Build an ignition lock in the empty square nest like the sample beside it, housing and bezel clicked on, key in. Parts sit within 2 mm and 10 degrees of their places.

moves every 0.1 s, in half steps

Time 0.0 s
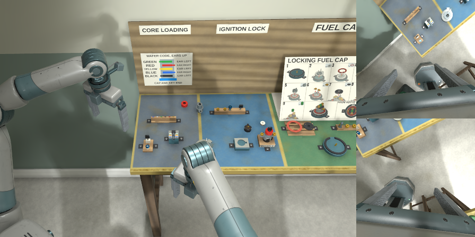C549 R509729358500600500585500447128e535678279 L434714433500600500585500447128e356667403

R499498498 L499498498
R499496498 L497496500
R499488498e501490504 L499488498e504492502
R497476500e501478504 L499476498e504478502
R497462500e501462504 L498462497e502464503
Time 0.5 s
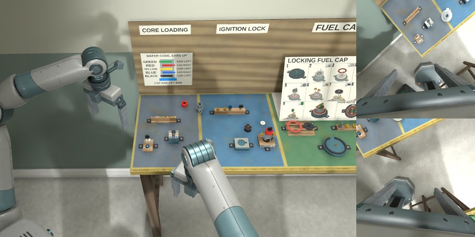C549 R509727358500600500585500447128e535677279 L434712433500600500585500447128e356666403

R496450498e501452504 L496450498e502454503
R498438497e498446504 L496438498e504448502
R499430498e498442504 L497430500e507446500
R499434498e498444504 L499434498e507446500
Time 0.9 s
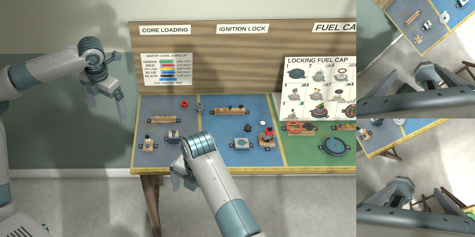C549 R509717358500600500585500447128e535668279 L433702433500600500585500447128e356657403

R497438500e499446506 L499438498e506446501
R497442500e501446504 L499444498e504448502
R497444500e501446504 L499446498e504448502
R499444498e501446504 L499444498e504448502
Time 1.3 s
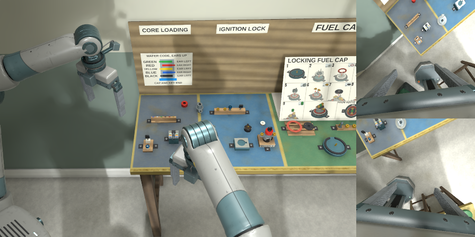C549 R509708358500600500585500447128e534659279 L434693433500600500585500447128e357648403

R499446498e502448503 L499446498e502448503
R499444498e501446504 L498444497e502446503
R499444498e501446504 L496444498e502446503
R497442500e501444504 L497442500e504446502
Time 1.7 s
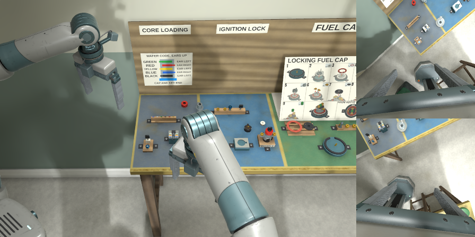C549 R509699358500600500585500447128e534650279 L434684432500600500585500447128e357639403

R496442498e501444504 L497442500e504446502
R496442498e501444504 L499442498e504446502
R498442497e501444504 L498442497e504446502
R499444498e501446504 L498444497e504446502
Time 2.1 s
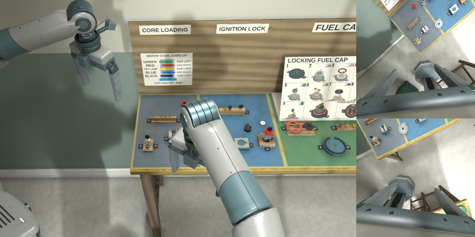C549 R509690358500600500585500447128e534641279 L434674433500600500585500447128e357630403

R499442498e501446504 L499444498e504448502
R499444498e501446504 L497444500e505448504
R497444500e501446504 L497444500e505448504
R497448500e501446504 L497448500e502448503
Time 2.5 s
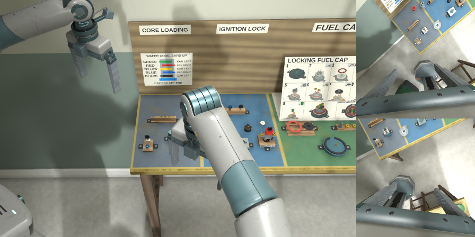C549 R509681358500600500585500447128e534632279 L434665433500600500585500447128e357621403

R496456498e504450502 L496456498e499450506
R498470497e504462502 L498470497e499462506
R499482498
R499492498
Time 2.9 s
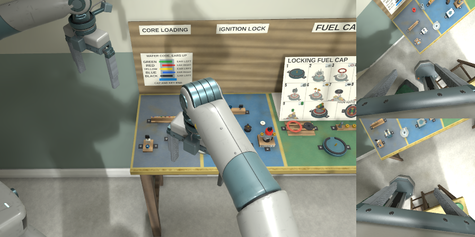C549 R509676358500600500585500447128e535625279 L434661432500600500585500447128e356614403

L497496500
L497496500
hold
hold
hold
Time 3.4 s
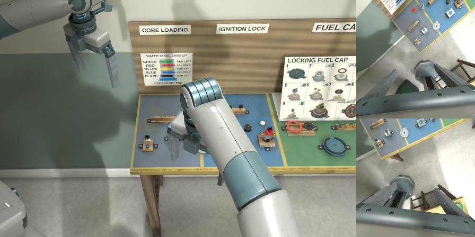C549 R509676358500600500585500447128e535625279 L434661433500600500585500447128e356614403

B506498505
B514494512
B524490520
B533487526
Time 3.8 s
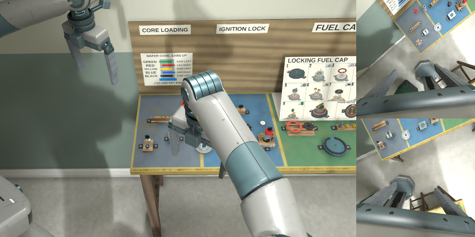C549 R510676365500600500587500450128e540625287 L433660437500600500587500450128e358614405

B541485532
B546483537
B551482541
B553481544
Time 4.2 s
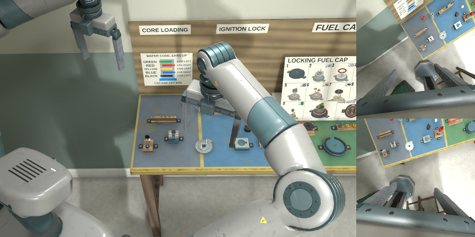C549 R519676391500600500592500460128e556625316 L434661454500600500592500460128e361614414

B554480544
B553480543
B551482541
B546483538
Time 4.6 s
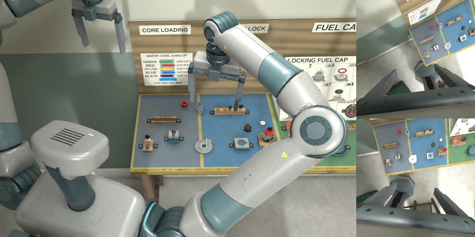C549 R524677422500600500596500472128e570625352 L432661473500600500596500472128e364614424

B540485533
B533488528
B525491521
B515494513
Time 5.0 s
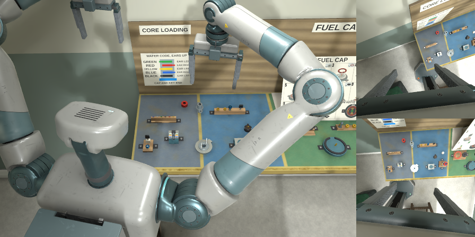C549 R524676443500600500598500481128e577625377 L428661486500600500598500481128e365614430

B506497505
hold
hold
hold
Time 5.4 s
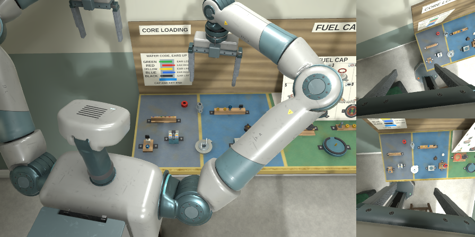C549 R524676443500600500598500482128e577625379 L427660486500600500598500482128e365614430

hold
hold
hold
hold
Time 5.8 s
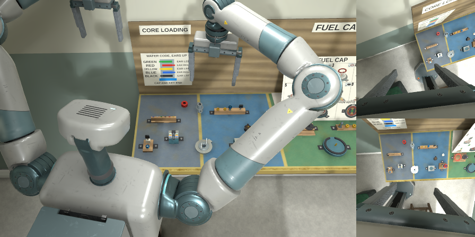C549 R524676445500600500598500482128e577625380 L427661487500600500598500482128e366614431

hold
hold
hold
hold
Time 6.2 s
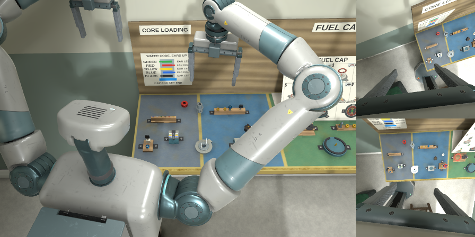C549 R524676444500600500598500482128e577625380 L427661486500600500598500482128e366614431

E491508
E468530
E440557
E422575
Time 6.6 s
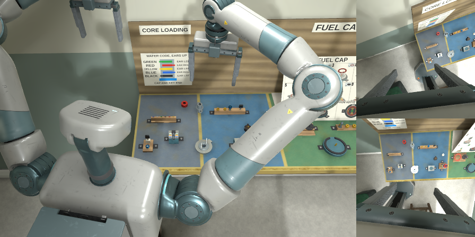C549 R524676444500600500598500482128e577625380 L427661486500600500598500482128e366614431

E425571
E449549
hold
hold
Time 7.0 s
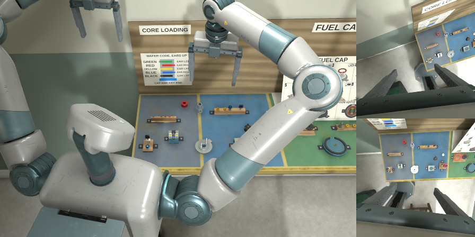C549 R524676444500600500598500482128e577625380 L427661486500600500598500482128e366614431

hold
hold
hold
hold
R509506506500508500460
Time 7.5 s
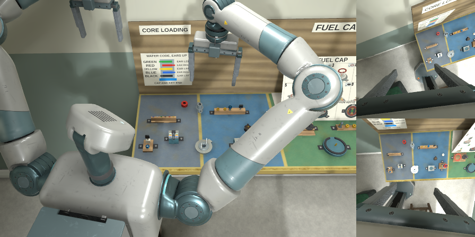C549 R524676444500600500598500481127e577625380 L427661486500600500598500482128e366614431

R522516513500520500460
R542534526500544500460
R558548537500564500470
R571564547500582500500e528536517
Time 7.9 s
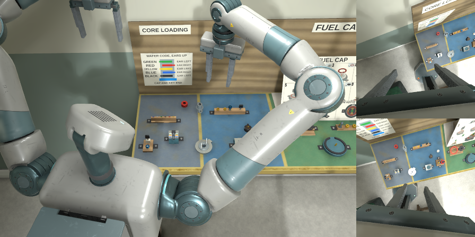C549 R531682449500600500591500457058e579627380 L427661486500600500598500482128e366614431

R578576554502594499500e531544521
R581586554502600499500e537558529
R581590554502602499500
R579596551500602500500e535562529
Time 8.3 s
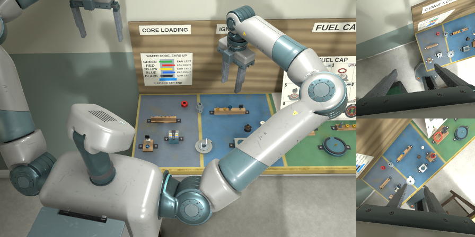C549 R545696458500600500554500416058e585635383 L427661486500600500598500482128e366614431

R575598549500604500500e533564530
R571602547502604499500e534574535
R567606545500604497500e534580535
R563610543502604499500e530578533
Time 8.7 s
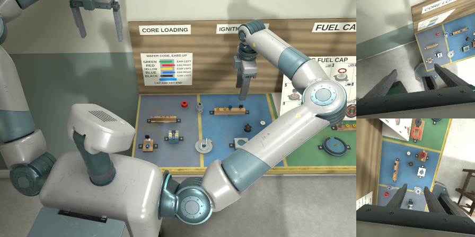C549 R556713466500600499499499400058e591646388 L427661486500600500598500482128e366614431

R560612540502604499500e525570529
R556614538502602499500e522572529
R553616533502602499500e517566530
R546622531502604499500e515568529
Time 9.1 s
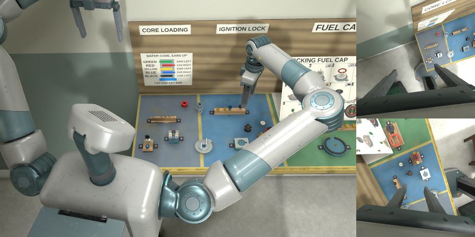C549 R566732473500600499444499417058e595658392 L427661486500600500598500482128e366614431

R541624527502604499500e515572529
R534628522502604499500
R528626517502602499500
R520620513502598499500e507566525
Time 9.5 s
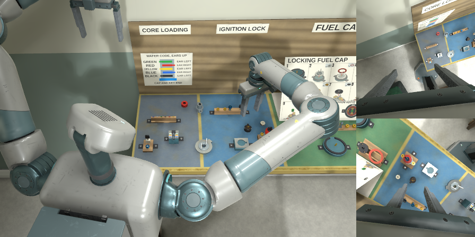C549 R572754477500600500407500462058e597669396 L428661486500600500598500482128e366614431

R513608508502590499500e505564524
R505584504500570500500
R501560502502550499500
R499534498502528499500
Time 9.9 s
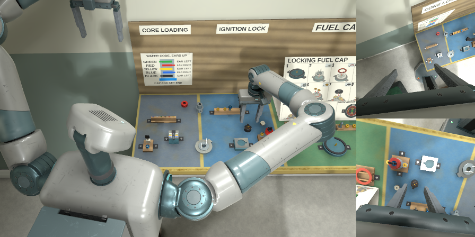C549 R573767478500600500400500500058e598677399 L428661486500600500598500482128e366614431

hold
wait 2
R499498498
hold
hold
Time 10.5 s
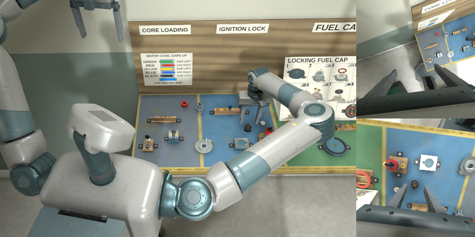C549 R573769478500600500400500503058e598678399 L427661486500600500598500482128e366614431

hold
R496494498
hold
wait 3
R500506500500506500500
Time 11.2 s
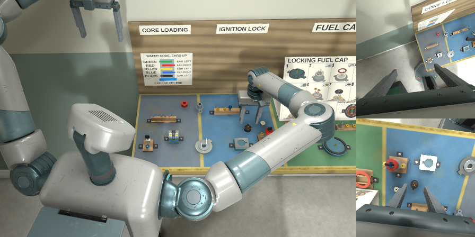C549 R573768478500600500400500503058e598678399 L427661486500600500598500482128e366614431

R503518500500512500500
R506534501500516500500
R504544502500516500500
R503548500500512500500
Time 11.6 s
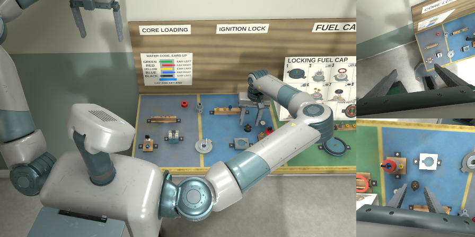C549 R574773478500600500401500510058e598680400 L427661486500600500598500482128e366614431

R500546500
R499536498
R499522498
hold
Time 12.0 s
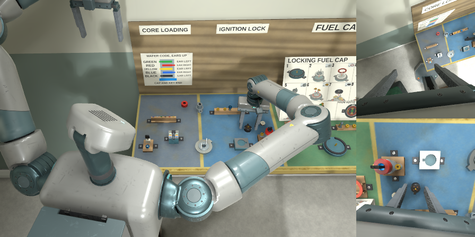C549 R574780478500600500401500513058e598683401 L428661486500600500598500482128e366614431

hold
hold
R497498500500500500460
R497498500500500500460
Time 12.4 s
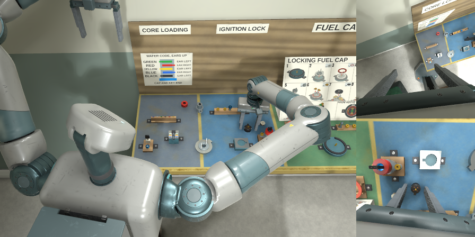C549 R574781478500600500401500513046e598683401 L427661486500600500598500482128e366614431

R496498498500500500460
R498498497500500500490
R498496497500500500490
R499488498500500500490
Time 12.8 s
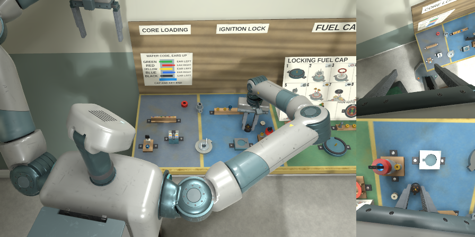C549 R574781478500600500401500513032e598683401 L427661486500600500598500482128e366614431

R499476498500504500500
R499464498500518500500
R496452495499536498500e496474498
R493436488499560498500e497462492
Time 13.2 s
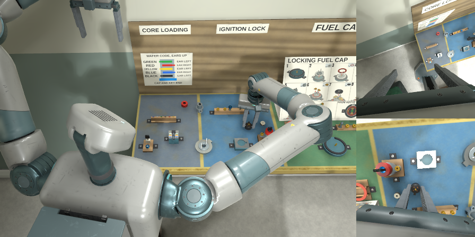C549 R574775478500600500403500525032e598681400 L428661486500600500598500482128e366614431

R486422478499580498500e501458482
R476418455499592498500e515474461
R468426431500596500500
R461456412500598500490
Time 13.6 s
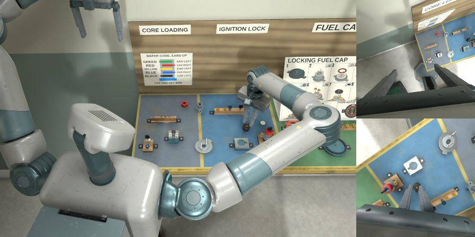C549 R570763471500600500427500569022e600676394 L427661486500600500598500482128e366614431

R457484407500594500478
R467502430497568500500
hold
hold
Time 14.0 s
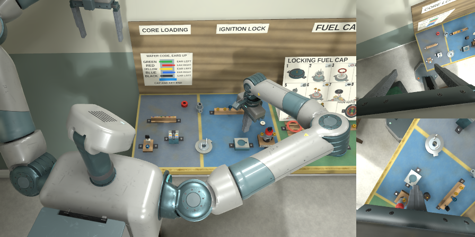C549 R566763460500600500456500590000e604676387 L427661486500600500598500482128e366614431

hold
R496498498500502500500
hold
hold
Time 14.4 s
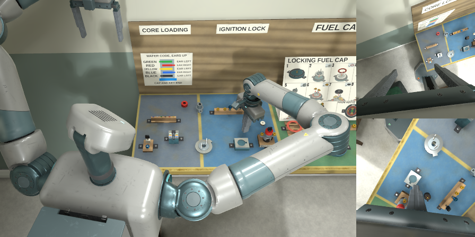C549 R566763460500600499457501590000e604676387 L428661486500600500598500482128e366614431

hold
R502500513500494500540
R507500530500488500540
R516500558500480500540
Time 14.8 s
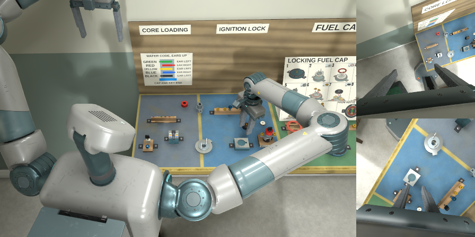C549 R567763463500600499454501589052e603676388 L428661486500600500598500482128e366614431

R524504578500476500518
R528520594502474499500
R528540594502474499500
R523562573502476499500e468530567
